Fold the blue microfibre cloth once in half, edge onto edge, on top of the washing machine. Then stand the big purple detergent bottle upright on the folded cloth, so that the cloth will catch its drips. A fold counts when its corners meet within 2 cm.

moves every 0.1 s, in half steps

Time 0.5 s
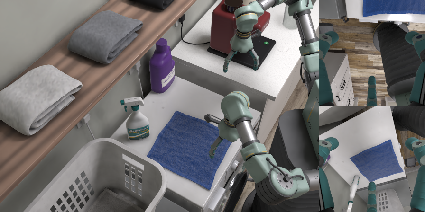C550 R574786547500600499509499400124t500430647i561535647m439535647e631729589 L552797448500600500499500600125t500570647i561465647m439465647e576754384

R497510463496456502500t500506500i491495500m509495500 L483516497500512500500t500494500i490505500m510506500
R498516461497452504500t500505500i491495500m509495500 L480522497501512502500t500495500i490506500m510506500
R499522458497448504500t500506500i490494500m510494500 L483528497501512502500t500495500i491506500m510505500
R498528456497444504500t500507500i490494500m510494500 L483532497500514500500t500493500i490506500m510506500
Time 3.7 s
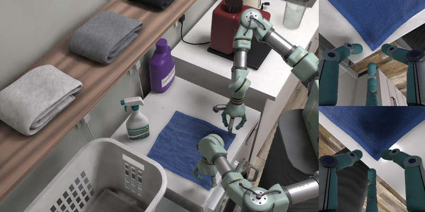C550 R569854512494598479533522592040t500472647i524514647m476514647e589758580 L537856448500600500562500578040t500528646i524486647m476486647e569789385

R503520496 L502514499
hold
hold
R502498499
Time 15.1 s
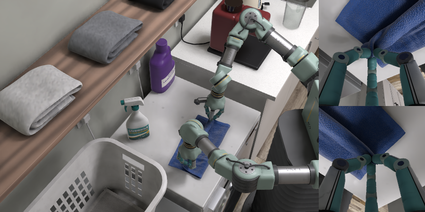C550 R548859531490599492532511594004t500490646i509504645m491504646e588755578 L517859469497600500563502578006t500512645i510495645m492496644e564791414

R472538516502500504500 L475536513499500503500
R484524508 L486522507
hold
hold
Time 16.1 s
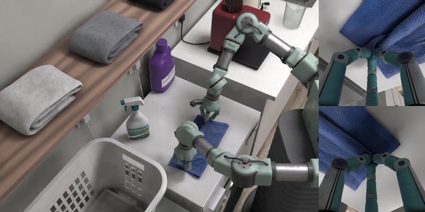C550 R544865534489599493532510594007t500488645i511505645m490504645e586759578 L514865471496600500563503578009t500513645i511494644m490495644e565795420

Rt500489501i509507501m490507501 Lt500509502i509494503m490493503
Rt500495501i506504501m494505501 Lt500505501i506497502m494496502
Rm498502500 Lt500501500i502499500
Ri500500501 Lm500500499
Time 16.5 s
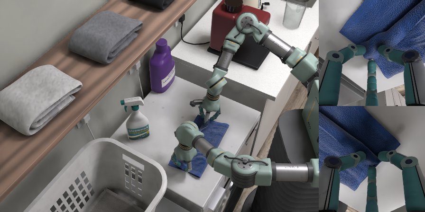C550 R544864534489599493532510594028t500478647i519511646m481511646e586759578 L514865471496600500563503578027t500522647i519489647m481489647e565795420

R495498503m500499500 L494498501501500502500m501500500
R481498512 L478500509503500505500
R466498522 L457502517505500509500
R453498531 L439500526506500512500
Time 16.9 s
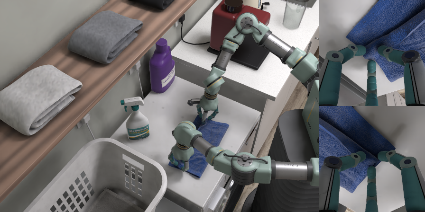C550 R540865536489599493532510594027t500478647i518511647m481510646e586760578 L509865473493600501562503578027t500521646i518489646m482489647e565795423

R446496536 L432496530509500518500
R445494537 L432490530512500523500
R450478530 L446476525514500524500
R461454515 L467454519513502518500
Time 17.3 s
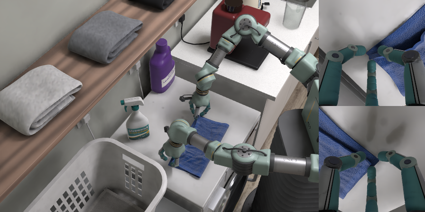C550 R532863542489599493532511594027t500478647i518511647m481510646e585762578 L498864478483598507562505578027t500521646i518489646m482489647e567797433

R479426499e505478497 L497426508506500504500
R498400483e517454498 L533402494497500486500
R512390476e521448498 L558392486489500474500
R516394474 L570398483485500470500
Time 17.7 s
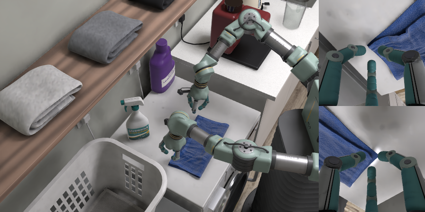C550 R530849540488599493532511594027t500478647i518511647m481510646e588756578 L502849478489599506562502578027t500521646i518489646m482489647e566789432

R514418479 L562420485486500476500
R509450487 L541450488490500485500
R505476493
hold
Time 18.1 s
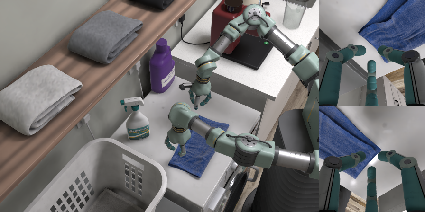C550 R532841538488599493532511594027t500478647i518511647m481510646e590750578 L508842476497600501563501578027t500521646i518489646m482489647e566781433

hold
hold
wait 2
L507498496
L508498494
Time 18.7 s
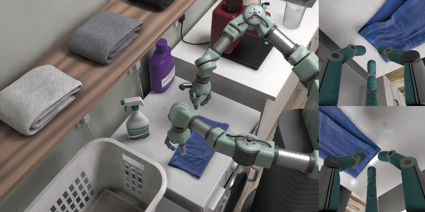C550 R532841538488599493532510594027t500478647i518511647m481510646e591750578 L508841476498600500563501578027t500521646i518489646m482489647e566781433

hold
hold
L507496496
R504496498
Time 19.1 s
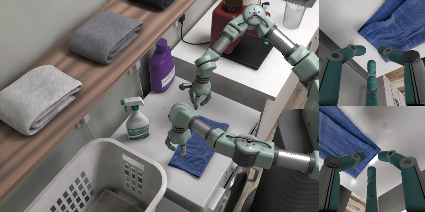C550 R532841538489599493532510594027t500478647i518511647m481510646e591750578 L508842476498600500563501578027t500521646i518489646m482489647e566781432

hold
Rt500498500i502501500m498502500
R509506495502500499500t500494500i506503500m495504500
R514520493t500494500
R523538488502500495500
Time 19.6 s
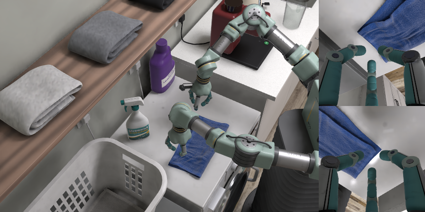C550 R532842538489599493532510594036t500474647i523513647m478513646e590750577 L508841476498600500563501578027t500521646i518489646m482489647e566781432

R528554488501500493500
R528566488503500492500m499500500
R526574489503500492500
R520576490503500492500
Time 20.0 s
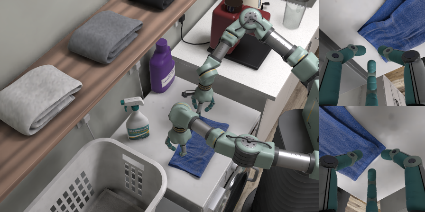C550 R536852536493600494532508594040t500472647i524514647m476514646e587754576 L508841476498600500563501578027t500521646i518489646m482489647e566781432

R516576492501500493500
R511566495501500493500
R507554496
R504536498500500496500
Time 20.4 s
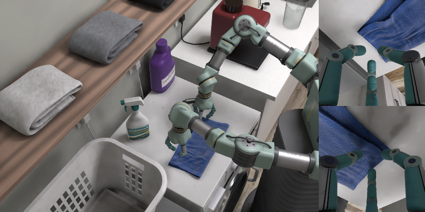C550 R538863535497600495532506595040t500472647i524514647m476514646e582760574 L508842476498600500563501578027t500521646i518489646m482489647e566781432

hold
hold
Rt500503500i497498500m502499500
Rt500505500i495497500m504498500
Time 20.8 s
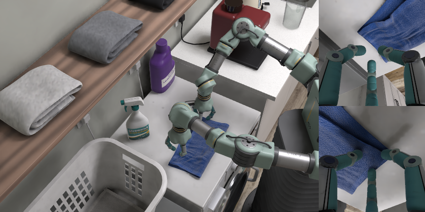C550 R538866535498600495532506594039t500473647i524513647m476514646e581762573 L508841476498600500563501578027t500521646i518489646m482489647e566781432

Rt500505500i495497499
Rt500505500i494497499m504498500
Rt500505500i495497500m504498500
Rt500505500i496498500m504498500
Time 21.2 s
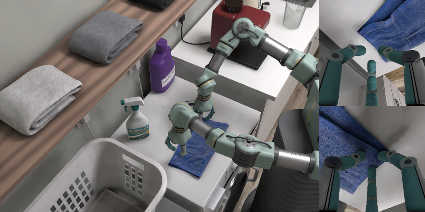C550 R538866535498600495532506594026t500479647i518510647m480511647e581762573 L508841476498600500563501578027t500521646i518489646m482489647e566781432

Rt500505500i496498500m504498500
Rt500505500i495497500m504497500
Rt500505500m504497500
Rt500505500i495497500m504497500
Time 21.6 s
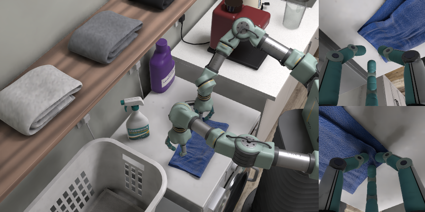C550 R538866535498600495532506594015t500486647i513507647m485509647e581762573 L508841476498600500563501578027t500521646i518489646m482489647e566781432

Rt500505500i495497500m505497500
Rt500505500i495497500m505498500
Rt500505500i494497500m505497500
Rt500505500i494497499m506497500
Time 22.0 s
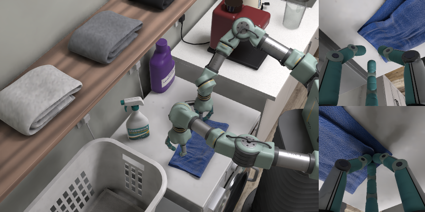C550 R538866535498600495532506594004t500492647i509505648m489506647e581762573 L508841476498600500563501578027t500521646i518489646m482489647e566781432

Rt500506500i493497499m506497500
Rt500506499i493496498m506497499
Rt500506499i493496498m507496498
Rm508496498
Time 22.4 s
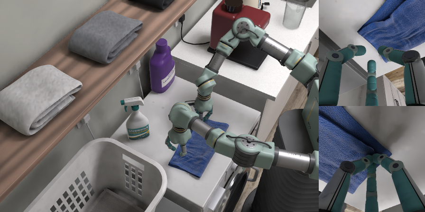C550 R538866535498600495532506594000t500495648i507504650m492504649e581762573 L508841476498600500563501578027t500521646i518489646m482489647e566781432

Rt500504498i493496496m506497497
Rt500510495i486492492m512494493
Rt500515492i479488487m519490488
Rt500517490i477487484m521488485
R504498498
R507486496
R509472495
R512458494
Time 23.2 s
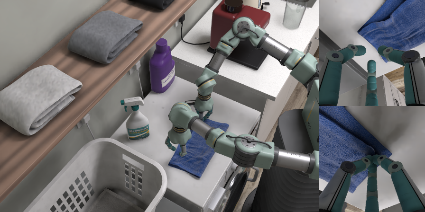C550 R538865535498600495532506594000t500496648i505505649m494505648e582761573 L508842476498600500563501578027t500521646i518489646m482489647e566781432

R514454493e512480505
R510462493e508486503
Re503496501
hold
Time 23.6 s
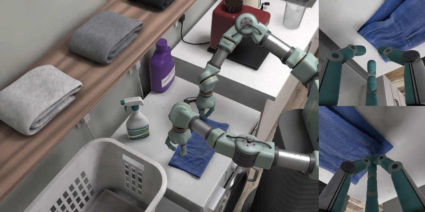C550 R540859534498600495532506594000t500496648i505505649m494504648e584757574 L508841476498600500563501578027t500521646i518489646m482489647e566781432

Rt500500498i498497497m503498498
R504496498t500500498
R504496498t500501499
Rt500504498i494496496m506496497
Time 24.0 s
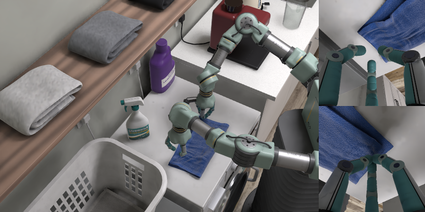C550 R540859534498600495532506594000t500494648i507504649m493504648e584757574 L508841476498600500563501578027t500521646i518489646m482489647e566781432

Rt500505498i493495496m507495496
Rm507496497
hold
Rt500504498i494497497m506497497
hold
Rt500503498
hold
Rt500504498
Ri493496496m506497496
Rt500504498
hold
Rm507497496
hold
Rt500500498i497498497m503499497
Rt500489500i507504499m493505499
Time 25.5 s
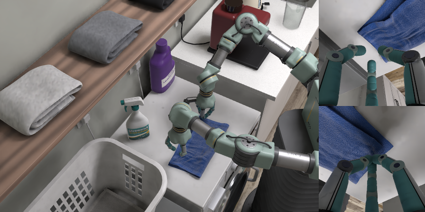C550 R540859534498600495532506594000t500493647i507504648m493504648e584757574 L508841476498600500563501578027t500521646i518489646m482489647e566781432

Rt500479500i516510499m484510500
Rt500479500i517510499m483510500
Rt500487500
hold
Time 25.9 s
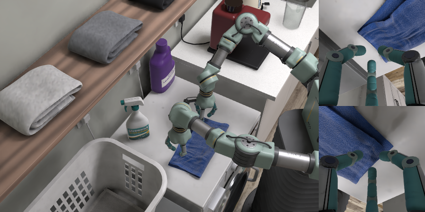C550 R540859534498600495532506594037t500472647i522513646m478514647e584757574 L508841476498600500563501578027t500521646i518489646m482489647e566781432

Rt500499500
Rm499500500
R500508500t500501500m500499500
R496522504i500499500
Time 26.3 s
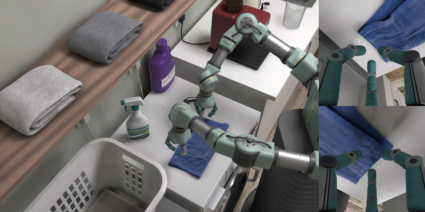C550 R540859534498600495532506594041t500471647i524515646m476514647e584757574 L508841476498600500563501578027t500521646i518489646m482489647e566781432

R495536507
R496542506
R499534503
R500520500
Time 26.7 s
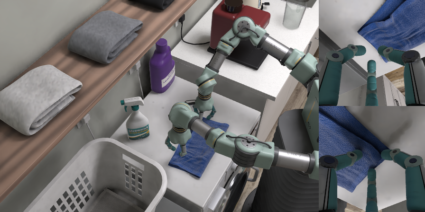C550 R539866536499600495532506594040t500472647i524514646m476514647e582761574 L508842476498600500563501578027t500521646i518489646m482489647e566781432

hold
Rt500502500i499500500m502499500
Rt500505500i496498500m504498500
Rt500505500m504498500
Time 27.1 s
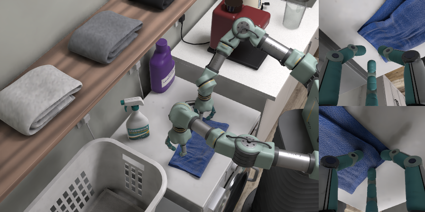C550 R539866536498600495532506594035t500475647i522513646m478513647e582762574 L508841476498600500563501578027t500521646i518489646m482489647e566781432

Rt500505500m505498500
Rt500505500i496498500m505498500
Rt500505500m505497500
Rt500505500i496498501m505497500
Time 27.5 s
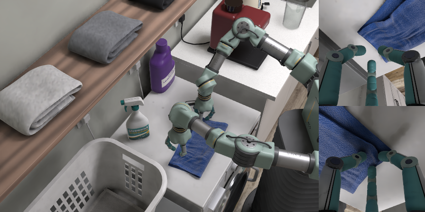C550 R539866536499600495532506594024t500481647i519511646m483510647e582762574 L508841476498600500563501578027t500521646i518489646m482489647e566781432

Rt500505500i496498501m505497500
Rt500505500i496498500m505497500
Rt500505500i495497500m505497500
Rt500505500i495497500m505497500
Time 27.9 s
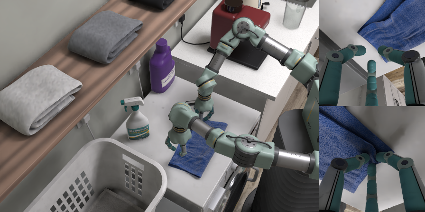C550 R539866536498600495532506594013t500487647i514508647m488507647e582762574 L508841476498600500563501578027t500521646i518489646m482489647e566781432

Rt500505500i495497500m506497500
Rt500506499i494497499m506497499
Rt500506500i494497499m506496499
Rt500506500i494496499m507496499
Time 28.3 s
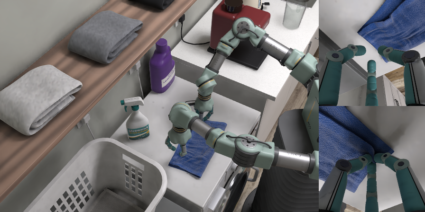C550 R539866536498600495532506594005t500492648i511507648m492505648e582762574 L508841476498600500563501578027t500521646i518489646m482489647e566781432

Rt500506499i494496499
Rt500503498i498498498m508496498
Rt500509496i490494495m510495495
Rt500514493i484490490m515491490
Rt500518490i478487486m520488485
hold
R505488497
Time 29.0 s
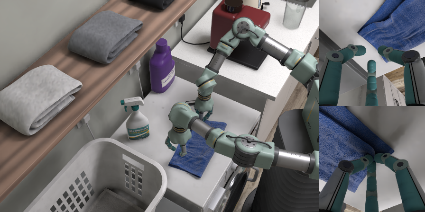C550 R538866536498600495532506594001t500494648i511508648m495503648e582762574 L508841476498600500563501578027t500521646i518489646m482489647e566781432

R509472495
R512460494
R514452493
R511462495
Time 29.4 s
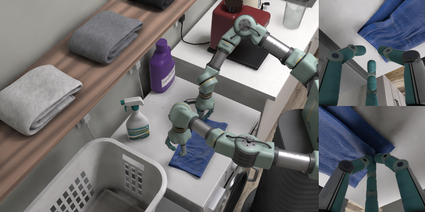C550 R540862535498600495532506594001t500494648i511508648m494503648e583759574 L508841476498600500563501578027t500521646i518489646m482489647e566781432

R508474494
hold
hold
hold
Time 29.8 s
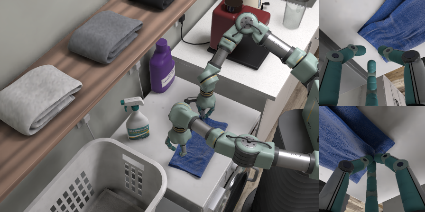C550 R540859535498600495532506594001t500494648i511508648m494503648e584757574 L508841476498600500563501578027t500521646i518489646m482489647e566781432

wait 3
R502498499
hold
R497492504
R492488511
R483490520
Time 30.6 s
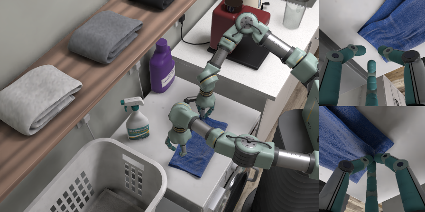C550 R540858535499600495532505594001t500494648i511508648m494503648e584757575 L508841476498600500563501578027t500521646i518489646m482489647e566781432

R479500524
R479516524
R483530520
R487534513
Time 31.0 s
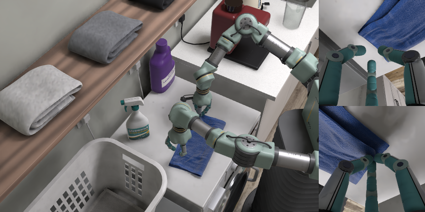C550 R536860539499600495532506594001t500494648i511508648m494503648e584759575 L508841476498600500563501578027t500521646i518489646m482489647e566781432

R493532508
R497520504
hold
hold
